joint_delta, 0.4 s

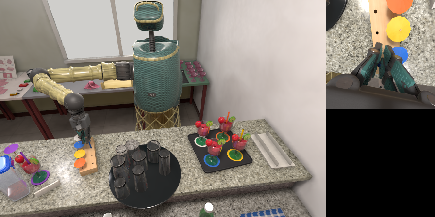R joints 106 66 84 122 -84 -90 50, 626 -301 1229, 10 0 -100, 11 -99 1, 7. Torso joints 808. Base. Camera 1267 190 1954, -79 -8 -61, -9 100 -2

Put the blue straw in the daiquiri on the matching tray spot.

R520487528487533465504501 B500500500
